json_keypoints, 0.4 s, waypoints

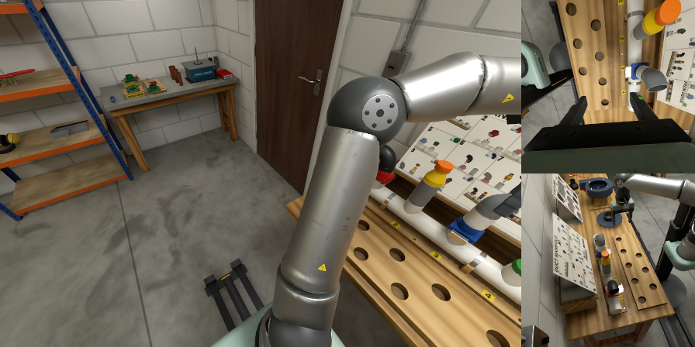R -39 -466 320, 0 0 -100, 1 -100 0, 78. Base. Camera 3 106 646, 62 -39 -68, -54 -84 0
{"arm": {"points": [-38.9, -466.5, 439.9, -39.2, -417.4, 319.9, -38.3, -515.6, 319.9]}, "base": [0.0, 0.0, 0.000]}

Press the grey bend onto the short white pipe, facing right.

{"done": true}
